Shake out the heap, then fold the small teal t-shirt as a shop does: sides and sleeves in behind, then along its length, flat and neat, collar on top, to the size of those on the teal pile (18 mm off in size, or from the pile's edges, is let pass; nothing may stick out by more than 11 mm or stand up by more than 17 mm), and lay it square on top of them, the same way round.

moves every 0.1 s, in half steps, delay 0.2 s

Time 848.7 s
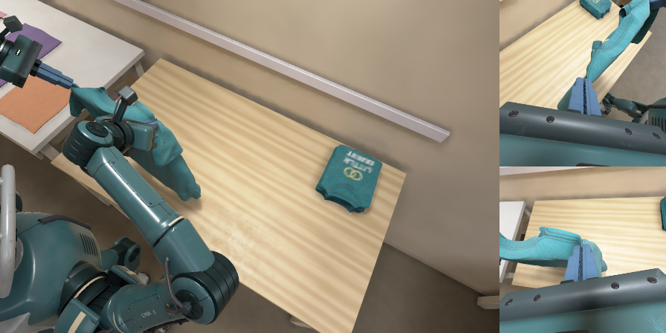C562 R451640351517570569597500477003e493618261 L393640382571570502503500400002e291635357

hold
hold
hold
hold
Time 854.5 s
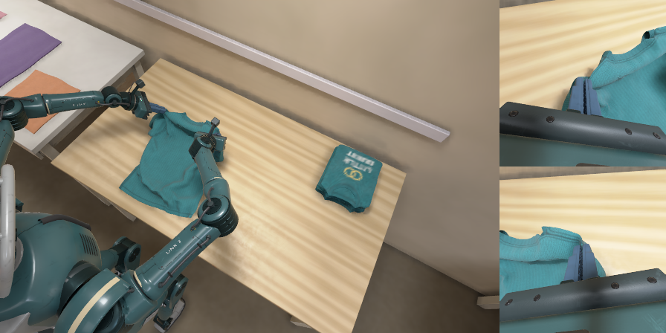C562 R480741412516568571598500478003e489674308 L422741443566568532544500410002e331680383

R510524520e477524517 L511526523
R510526519e475522517 L512526521
R512528519e473524516 L512528521
R510528520 L512528521
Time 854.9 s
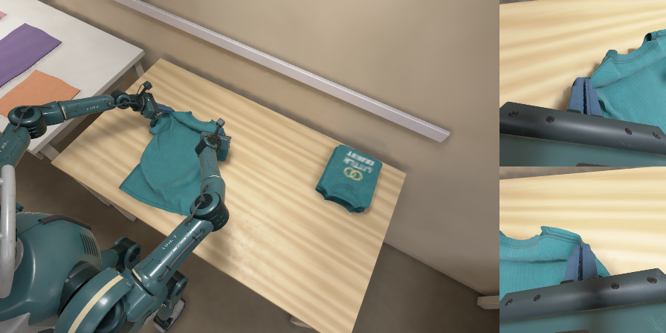C562 R483749418517567572597500478003e483680312 L425748449566567533545500411002e338688382

R510530520 L512528521
R510524519 L510524519
R507516511 L505516510
L501506504
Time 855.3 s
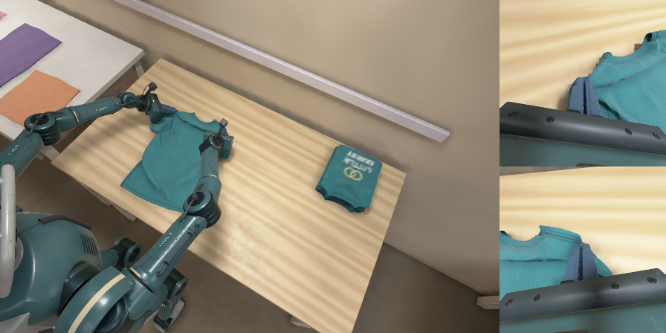C562 R485755422517567572597500477003e476686315 L427754454566567533545500411002e348694380

L499500502
hold
hold
R500500500499500502519 L502500501500500500520
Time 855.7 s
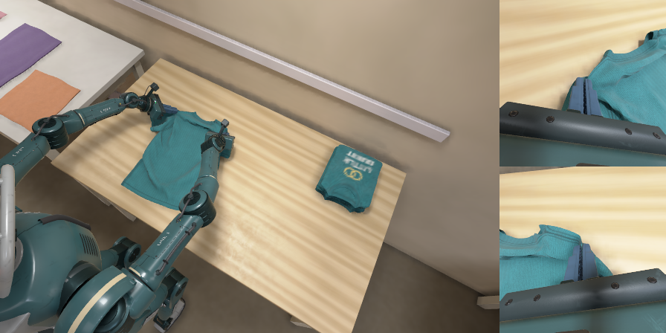C562 R486756423517567572597500477003e475687315 L428756455566567533545500411002e349695379

hold
hold
hold
hold
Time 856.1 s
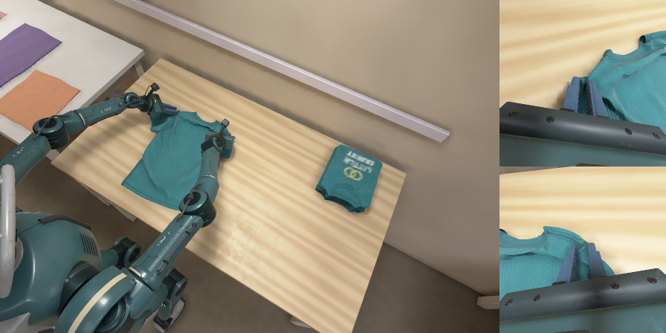C562 R486756423516567572597501477022e475687315 L428756455566567533545500411022e349695379

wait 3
R501482496499500497503 L495482496500500500503
R503464491 L489464494
R505454487496502499500 L486454493499500502500
R502458484 L484458490
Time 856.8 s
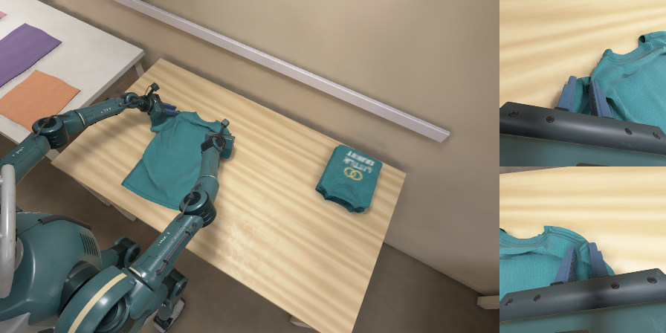C562 R486755423517567572597500477024e476686315 L428755454566568533545500411025e348694380

R499460485497500501500 L484460492499500504500
R497458480496496501540 L481458489499502504540
R490450469490484503540 L475448474495510507540
R485442452486472504540 L467440461494520511540
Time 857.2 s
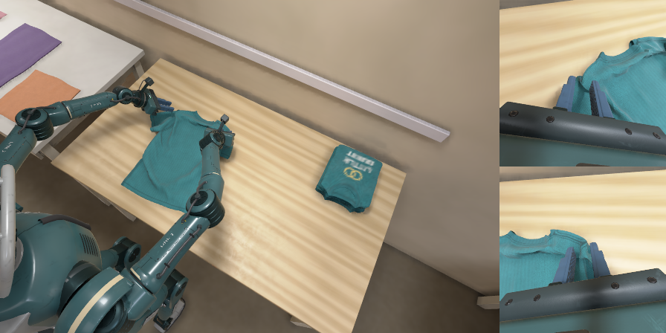C562 R486745419517569570597499477029e484676311 L424744453565569533545500411029e337684383

R481436445486466504540 L463436455495524513540
R480436444485464501540e545454452 L464436453495524513540e453450500
R481436445485464501540e536462458 L461436454495524515540
R480436442485462501540e532468456 L461434454495526515540
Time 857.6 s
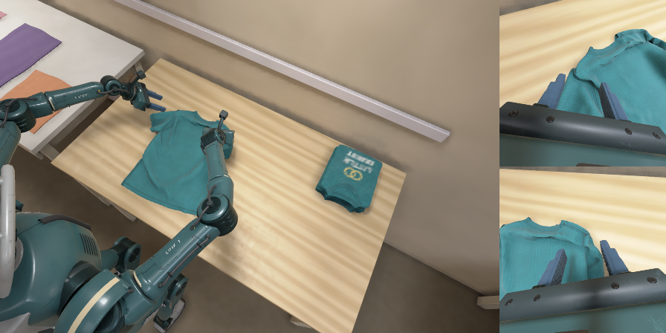C562 R483733411505574567600499493061e492668304 L418733446563574524535501406061e329677383

R481438440483462500500 L463436455497526514500
R483436441484462498500 L463434455497524514500
R482434443486464497500 L461434454497524514500
R485436442486464497500 L461434454497526514500
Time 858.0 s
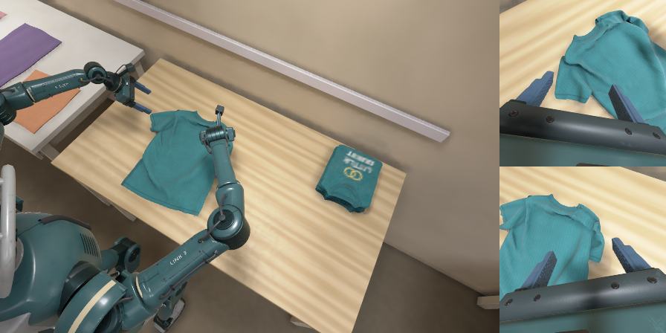C562 R479718397488582556597499523101e501659293 L409718435557581510516501401101e319666381

R485434442485464495500 L461434454499526515500
R485436442485464495500 L462434457499524515500
R485434442485464495500 L460434456501524515500
R487434440487464493500 L460434456501526515500
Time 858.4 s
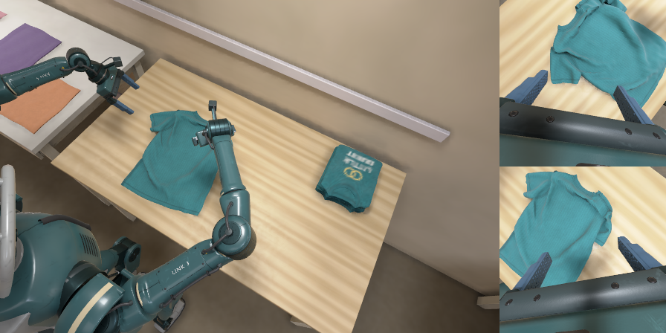C562 R476704385478587544588499547110e503654287 L400704425549587500499501400110e314659379

R487434440488464492500 L460434456501526515500e488464487
R488438445488466492500 L463438459502522513500
R493462466491478495500 L477460475501514509500
R498486489 L493486491
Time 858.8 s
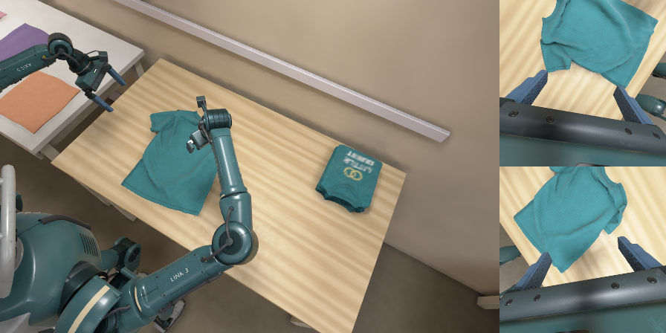C562 R474690372474592529573499568110e503648283 L392690416539592493481501402110e310653376

L500500500
hold
B501501500
B509503502
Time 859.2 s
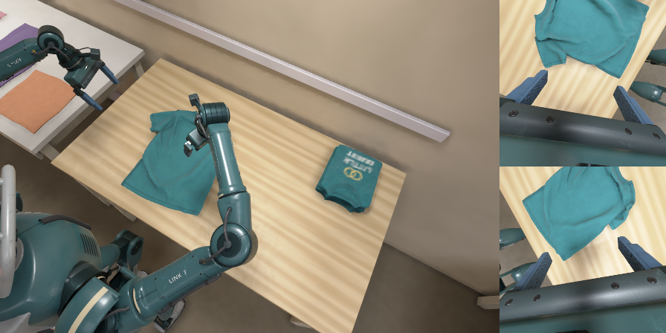C562 R473687369473593525569500573110e503647283 L390687414536593492477500403110e310652376

B523507504
B536511506
B540512507
B534510506
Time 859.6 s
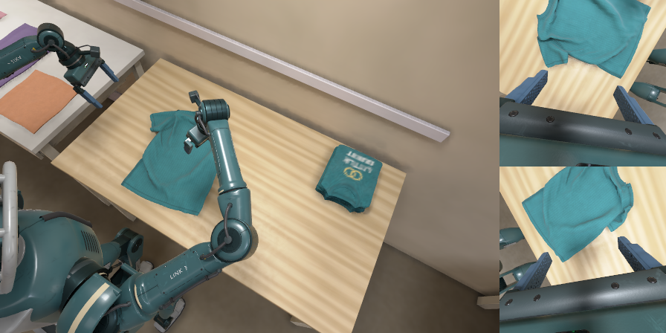C562 R473686376473593525568500573110e504647293 L390686420537593492478501403110e311652384

B520506503
hold
hold
hold
